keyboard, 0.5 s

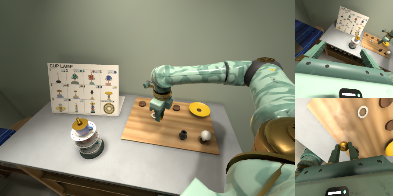R 57 450 405, 0 100 0, 53 0 85, 27. L -416 129 -14, -7 53 84, 100 0 9, 110. Base. Head -39 40. Camera 598, 0 64 77, 100 0 0

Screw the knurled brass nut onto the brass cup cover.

R> a106 r47 s23 q19 x27
